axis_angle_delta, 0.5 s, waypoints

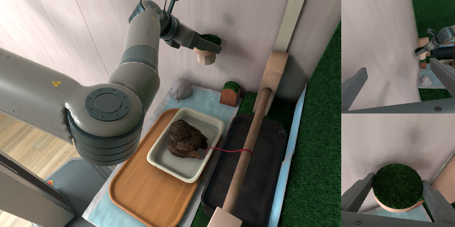R 691 -461 1117, 77 -18 -61, -22 -97 0, 95. L 502 72 1445, 54 -78 -32, -84 -53 -13, 128. Camera 167 -841 1528, 41 50 -77, 68 -73 -11

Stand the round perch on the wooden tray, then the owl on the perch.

right position: -0.1 0.0 1.5; rotation: -0.59 -0.76 -0.28 0.2; gripper: 8.7
left position: 0.0 0.0 1.4; rotation: -0.24 -0.70 0.67 0.1
